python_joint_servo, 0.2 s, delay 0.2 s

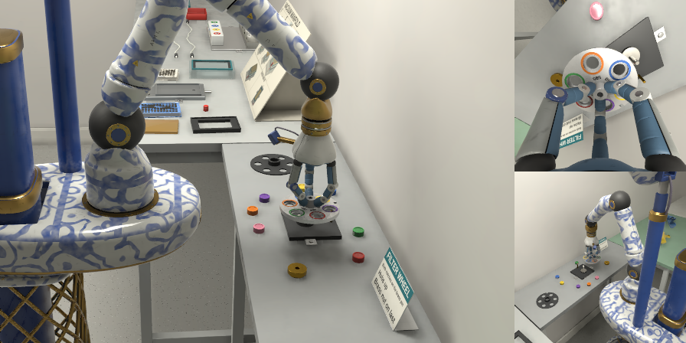R joints -6 18 -19 115 7 48 -43, 450 -79 110, 0 -1 -100, 90 43 -1, 15, tips 0 -16 146, 14 7 147, -14 8 147. Torso joints 544. Base. Camera 161 -1380 817, 12 89 -44, 99 -12 4
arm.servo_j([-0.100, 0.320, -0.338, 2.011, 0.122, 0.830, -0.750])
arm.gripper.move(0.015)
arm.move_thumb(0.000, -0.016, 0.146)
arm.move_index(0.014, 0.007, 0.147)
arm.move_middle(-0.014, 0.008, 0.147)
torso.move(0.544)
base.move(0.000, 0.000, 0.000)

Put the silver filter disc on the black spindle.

arm.servo_j([-0.257, 0.329, -0.349, 2.025, 0.150, 0.811, -0.449])
arm.gripper.move(0.001)
arm.move_thumb(0.000, -0.002, 0.139)
arm.move_index(-0.008, -0.005, 0.133)
arm.move_middle(0.007, -0.004, 0.134)
